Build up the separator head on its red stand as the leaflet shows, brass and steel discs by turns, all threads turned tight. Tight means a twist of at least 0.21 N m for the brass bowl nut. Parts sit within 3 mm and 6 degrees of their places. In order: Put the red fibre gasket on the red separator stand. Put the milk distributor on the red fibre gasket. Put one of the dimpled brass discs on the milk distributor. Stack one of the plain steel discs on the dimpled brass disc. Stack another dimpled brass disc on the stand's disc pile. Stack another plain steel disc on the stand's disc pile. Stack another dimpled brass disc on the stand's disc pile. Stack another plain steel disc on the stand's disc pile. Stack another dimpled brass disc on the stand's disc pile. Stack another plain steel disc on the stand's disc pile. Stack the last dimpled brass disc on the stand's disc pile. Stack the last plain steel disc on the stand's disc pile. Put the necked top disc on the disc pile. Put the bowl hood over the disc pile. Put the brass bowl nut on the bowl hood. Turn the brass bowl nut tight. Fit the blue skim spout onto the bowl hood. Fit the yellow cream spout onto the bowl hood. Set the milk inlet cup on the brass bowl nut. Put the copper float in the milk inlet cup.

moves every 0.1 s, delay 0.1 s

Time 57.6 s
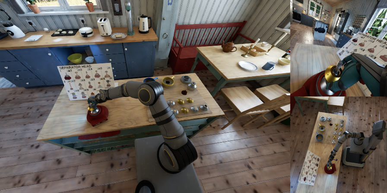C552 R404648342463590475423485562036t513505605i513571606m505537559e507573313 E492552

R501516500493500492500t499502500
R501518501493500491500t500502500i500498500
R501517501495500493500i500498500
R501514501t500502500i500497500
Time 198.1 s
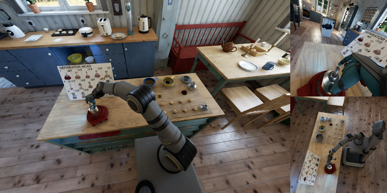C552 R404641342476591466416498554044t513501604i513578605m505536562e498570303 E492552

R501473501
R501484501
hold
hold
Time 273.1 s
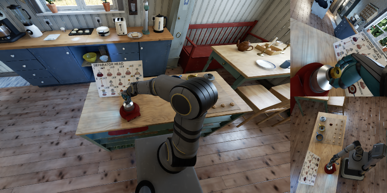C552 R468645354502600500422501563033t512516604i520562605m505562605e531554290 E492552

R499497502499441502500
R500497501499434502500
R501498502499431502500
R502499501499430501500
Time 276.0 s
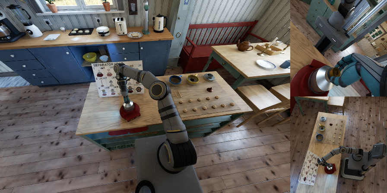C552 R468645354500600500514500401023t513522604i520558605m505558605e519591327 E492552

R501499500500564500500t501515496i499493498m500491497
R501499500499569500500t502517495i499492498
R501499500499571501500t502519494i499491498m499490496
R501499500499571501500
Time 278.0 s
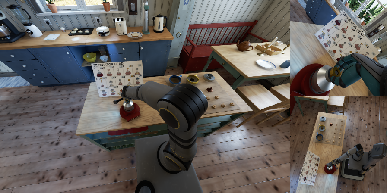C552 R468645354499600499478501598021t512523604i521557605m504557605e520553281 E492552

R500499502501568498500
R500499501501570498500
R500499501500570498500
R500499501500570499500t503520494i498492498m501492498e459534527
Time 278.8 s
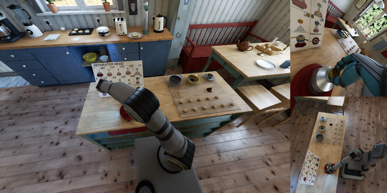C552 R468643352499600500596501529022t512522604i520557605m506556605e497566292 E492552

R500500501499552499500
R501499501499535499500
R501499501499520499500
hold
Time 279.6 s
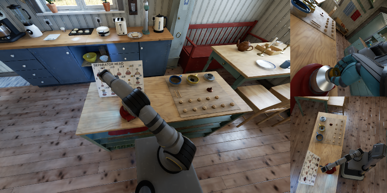C552 R468643352500600500592500460022t511522604i520557605m506557606e493579302 E492552

Rt499500500i500501500m500500501
Rt500499500m500501500
Rt500499500i500502500m500502500
Rt501498500i500502500m500502499
Rt501497500i500503500m500503500
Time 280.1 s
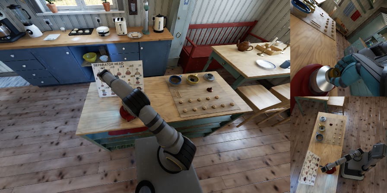C552 R468643352500600500592500460027t511519605i520560605m505559606e493579302 E492552

Rt501496500i500503500m500504499
Rt501497500
Rt501499500m500501500
hold
R501500500500486500500
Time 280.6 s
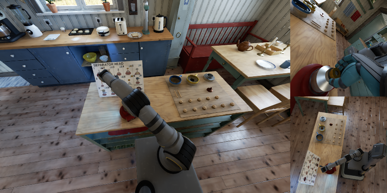C552 R468643352500600500592500460034t512516605i520562605m506563605e492579302 E492552

R501500500500465501500
R501499499500446501500
R501498499500435500500
R501498500500431500500
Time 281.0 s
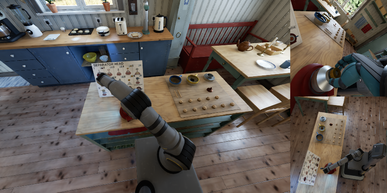C552 R468643352499600500600501497033t513516605i520562605m505562606e493574297 E492552

R501499500501430500500
R501499500501429500500
R500499499501429500500
R500499499500429500500
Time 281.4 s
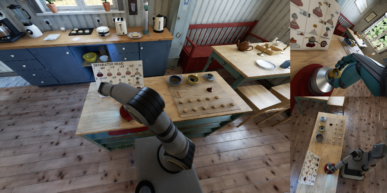C552 R469643353500600500580501560033t513516605i520562605m505562606e502561287 E492552

R501499500500430500500
R501500500500432500500
R501500499500434501500
R501500499500439501500
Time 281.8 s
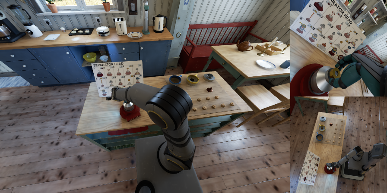C552 R468645354501600499505501600033t513516605i520562605m505562606e514555282 E492552

R502499500500449501500
R502498502500458501500
R501498503500464501500
R501499503500465501500
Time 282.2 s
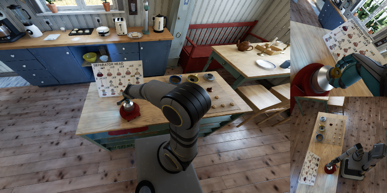C552 R468645353501600499450501587033t513516605i520562605m505562606e523553282 E492552

R501499503500464501500
R500499502500462501500e533508532
R499497502500459502500
R499497501499451502500
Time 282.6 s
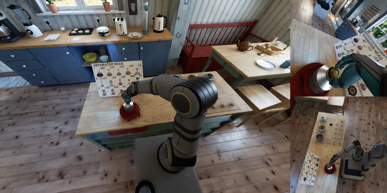C552 R468646354502600500420502560033t513516605i520562605m505562606e530554289 E492552

R499496502499441502500
R500497501499434502500e527537555
R501498502499431502500
R502499501499430501500
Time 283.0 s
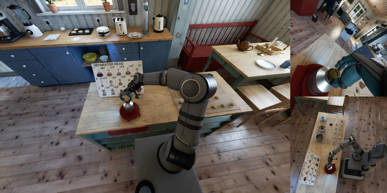C552 R467644354501600501400501500033t513516605i520562605m505562606e541561304 E492552

R502500501499430500500
R502501501499430500500
R502501501499430500500
R501501500500430499500
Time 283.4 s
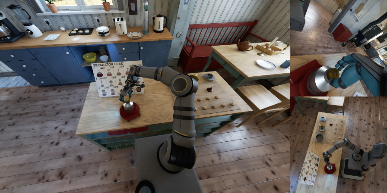C552 R468642352499600500430500429033t513516605i520562605m505562606e540573319 E492552

R501501500500432499500
R501501500500440499500
R501500500500452499500
R501500499500469499500
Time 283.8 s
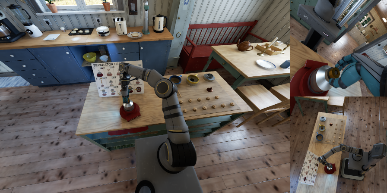C552 R468642352499600500495500400033t513516605i520562605m505562606e525586325 E492552

hold
hold
hold
R501499500500500499500
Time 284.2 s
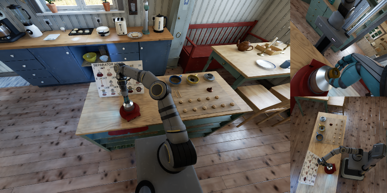C552 R468642352499600500515500401033t513516605i520562605m505562606e519589325 E492552

hold
hold
hold
Rt500506500i500495500m500494500
hold
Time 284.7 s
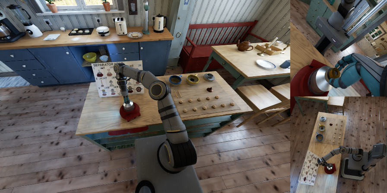C552 R468642352500600500515500401033t513516605i520562605m505562606e519589325 E492552

Rt500505500i500495500m500494499
Rt500499500i500495500
Rt500501499i500499500m500498499
Rt501509498i500497499m500495499
Rt501518495i499494498m499492497
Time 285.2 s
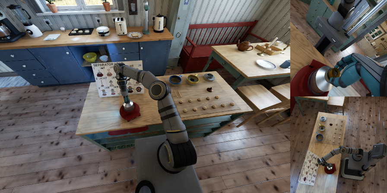C552 R468642352500600500515500401024t513520604i520557605m506557606e519589325 E492552

Rt502522493i499491497m499490496
R501500500500509500500t501521494m499490496
R501500500500530500500t501520494
R501499500500550500500m500490496
R500499500500564500500
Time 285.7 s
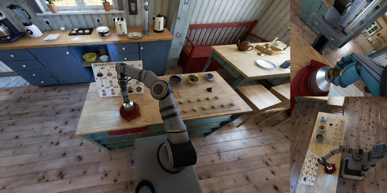C552 R468642352500600500499500400022t513522604i520556605m505557605e521588325 E492552

R500499500500569500500
R500499500500570501500
R500499500500570501500
R500499500499570501500
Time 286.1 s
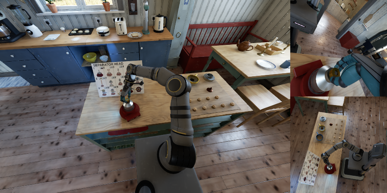C552 R468642352501600500438501421022t513521604i521556605m505557605e536577321 E492552

R500499500499570501500
R500500500500570501500
R500500500500570500500
R500501500500570499500
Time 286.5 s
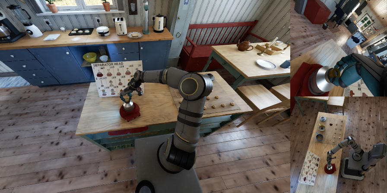C552 R468642352500600500400500497022t512521604i520556605m505556605e543563308 E492552

R501501501500565499500
R501500501501554500500
R501499501501543501500t504520494i498492498
R501499501501536501500
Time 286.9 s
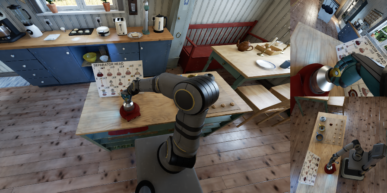C552 R468643352501600499422501563022t511522604i520556605m505557605e533552291 E492552

R500499501500534500500
R500499500500534499500
R500500501501536499500
R500499501501537499500
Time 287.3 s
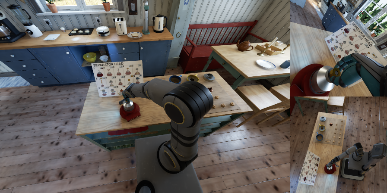C552 R468643352499600498447501585022t512522604i520557605m505557605e525550282 E492552

R501499502502543499500
R501499502501553499500
R501499502501562498500
R500499502501568498500
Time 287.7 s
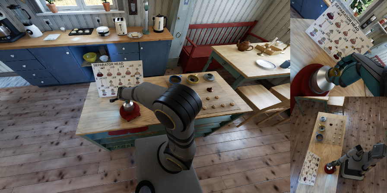C552 R468643352499600498500502600022t513522604i520557605m505557605e519551280 E492552

R500499501501569499500
R501500501501570499500
R501500501500570499500
R501500501500570499500
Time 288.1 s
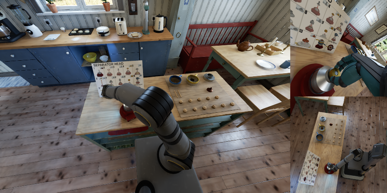C552 R468643352499600500570501572022t513522604i520556605m505557605e506558284 E492552

R501500501500570499500
R501500500500569499500
R501500500499564500500
R501500500499553500500
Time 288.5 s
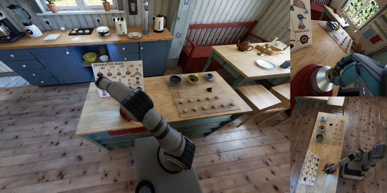C552 R469643352500600501600500502022t513522604i520556605m505557605e495570293 E492552

R501499500499538500500
hold
hold
hold
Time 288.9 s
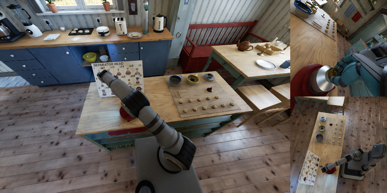C552 R468643352500600500592500462022t513522604i520556605m505557605e492579301 E492552

hold
Rt501515496i499493498m500492498
Rt500505499i500498499m500497499
Rt500499500i500501500m500501500
Rt500499500i500501500
Rt500499500i500502500m500502500
Rt500498500i500502500m500502500
Rt500496500i500504500m500504500
R501500501i500502500m500502500
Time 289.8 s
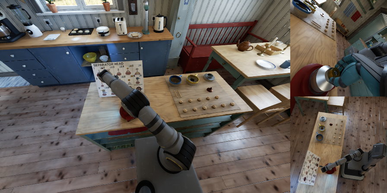C552 R468642352500600500592500461028t513519605i520560605m505560606e492579301 E492552

hold
Rt500499500
R501500500500497500500i500501500m500501500
R501499500500478500500t500501500
R501499500500456500500
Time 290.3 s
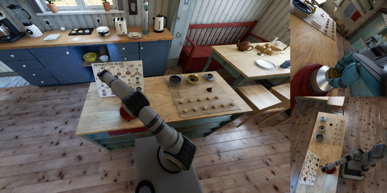C552 R468643352500600500592500461033t513516605i520561605m505562606e492579301 E492552

R501499500500438501500
R501499500500430500500
R501499500500427500500
R501499500501427500500
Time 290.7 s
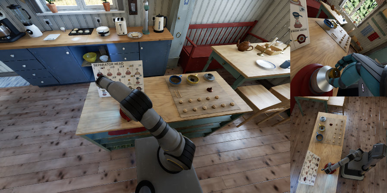C552 R469643353500600500599501516033t513517605i520562605m505563606e495569293 E492552

R500499499500427500500
R500499499500427500500
R500499499500426500500
R501499499500428501500
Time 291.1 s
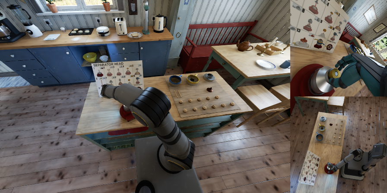C552 R468643353500600499556500583033t513517605i520562605m505563606e506557284 E492552

R501499499500434501500
R501499499500441501500
R501499500500448501500e529494505
R501499501500455501500
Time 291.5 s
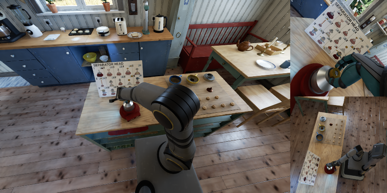C552 R468643352501600499484501599033t513517605i520562605m505563606e519551280 E492552

R502499502500460501500
R501499503500464501500
R501499502500465501500
R500499502500460501500
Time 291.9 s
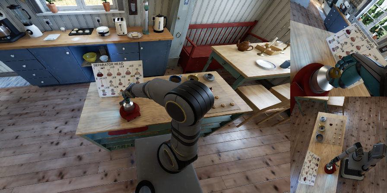C552 R468643352502600499440501580033t513517605i520562605m505563606e527551284 E492552

R500498502499453502500
R499497502499445503500
R499495502499438503500
R500496502499437503500
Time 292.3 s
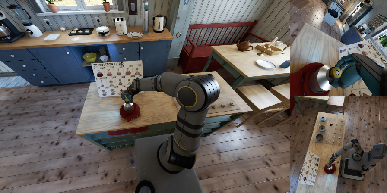C552 R468643352502600500409502542033t513517605i520562605m505563606e538554295 E492552

R501497502499444502500
R502500502499457501500
R502500501499474501500
hold
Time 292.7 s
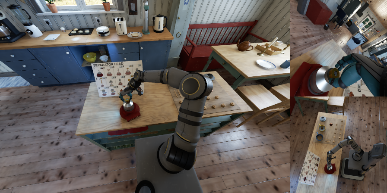C552 R468642352500600500402500480033t513517605i520562605m505563606e545565310 E492552

hold
hold
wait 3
R500499500
R499499499
